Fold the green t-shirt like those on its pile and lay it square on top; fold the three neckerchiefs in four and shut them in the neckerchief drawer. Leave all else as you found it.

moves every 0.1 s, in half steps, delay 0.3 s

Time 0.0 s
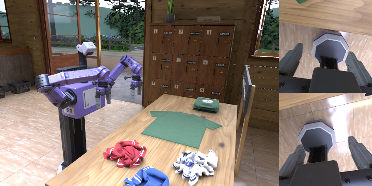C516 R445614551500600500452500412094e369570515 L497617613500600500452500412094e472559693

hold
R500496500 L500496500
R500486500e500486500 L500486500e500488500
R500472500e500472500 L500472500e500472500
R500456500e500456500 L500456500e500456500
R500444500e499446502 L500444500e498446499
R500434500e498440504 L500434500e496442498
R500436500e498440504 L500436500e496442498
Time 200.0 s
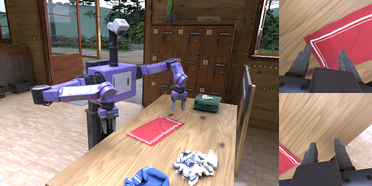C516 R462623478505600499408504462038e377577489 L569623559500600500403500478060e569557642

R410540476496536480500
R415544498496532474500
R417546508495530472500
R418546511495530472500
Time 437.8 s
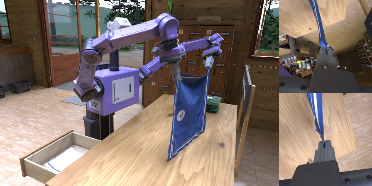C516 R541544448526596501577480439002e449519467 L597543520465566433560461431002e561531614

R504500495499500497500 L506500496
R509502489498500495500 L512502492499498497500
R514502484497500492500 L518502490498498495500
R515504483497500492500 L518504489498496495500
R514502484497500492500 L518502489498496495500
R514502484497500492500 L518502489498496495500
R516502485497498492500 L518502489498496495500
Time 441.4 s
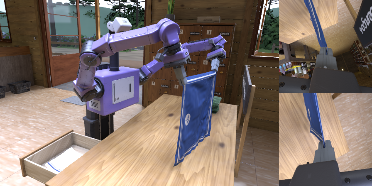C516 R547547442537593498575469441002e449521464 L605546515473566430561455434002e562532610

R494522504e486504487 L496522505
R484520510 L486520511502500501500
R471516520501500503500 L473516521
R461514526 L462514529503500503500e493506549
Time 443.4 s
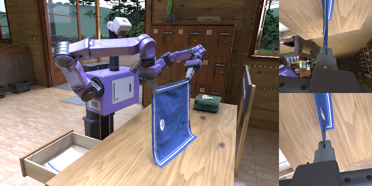C516 R517565465520598510578491438002e424523457 L575563539461569439567476430002e558546643

R449550538512500517500e484528477 L451550539513500515500
R450552537512500517500 L451552539512500517500
R450552537512500517500 L449552538512500517500
R450554537512500517500 L449552538512500517500
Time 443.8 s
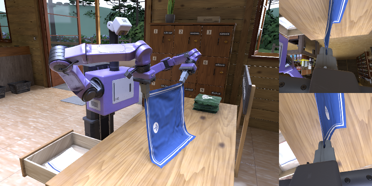C516 R508573472511598517578502438002e419528453 L566572546455569444568487428002e558558650

R451552539512500517500 L449554538512502517500
R452552537512500517500 L449554538514502517500
R450552537514500517500 L449552538514502517500
R448548538514500517500 L449548538515500516500
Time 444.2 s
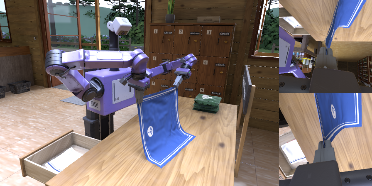C516 R502581477504597523578511438002e417530451 L559579551449569448569496428002e557566653

R446542541514500517500 L447542539513500515500
R443538542512500517500 L443538542513500515500e471556520
R443536542512500517500 L442536544512500517500
R443536542512500517500 L444536545514500517500
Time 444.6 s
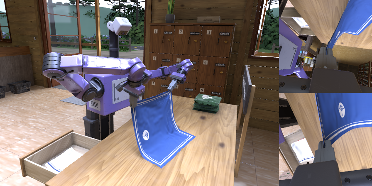C516 R492590485494595531576525440002e414533449 L550588558442567453569509428002e553578658

R447532539512500517500 L449534540512502517500
R462524529 L462524529510502511500
R479512517506500507500
hold
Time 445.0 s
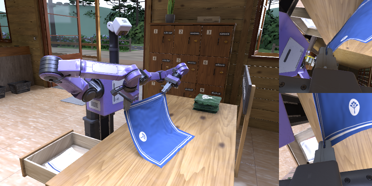C516 R485595491487592537573534441002e412536449 L542593564437565457568519429002e548585661

hold
hold
hold
hold
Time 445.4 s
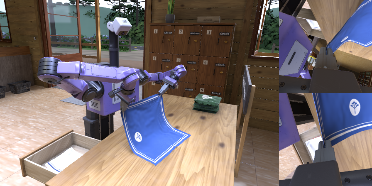C516 R481597494483590540572539443002e411537448 L538596567434564460567524429002e545589663

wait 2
R501502498e503506495 L501502498
R509510489501500503500 L511510490501500503500
R521518479503500503500 L523518478503500503500
R529526469505500504500 L532526469505500504500
R534528465505500504500 L536528464505500504500
R534530465505500504500 L536530464505498504500
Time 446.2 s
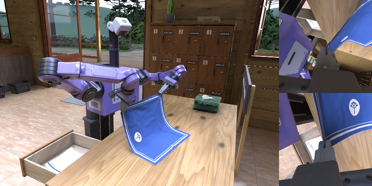C516 R482598493483590540572539443002e412538447 L539596567434564460566524429002e546587662

R533530467503500503500 L536530466503498503500
R533534467502500505500 L538536465503500503500
R536540466503500503500 L539542463503500503500
R536546464503500503500 L542546462505500503500
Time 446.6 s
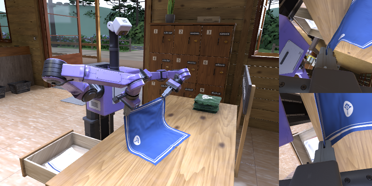C516 R487603487480588542571543444002e418538446 L544601561432563462566528430002e552579659

R536550464503500503500 L540548461505500503500
R536550464503500503500 L540548461
R536548464503500503500 L539548463504500502500
R536548464503500503500e547524489 L539550463504500502500
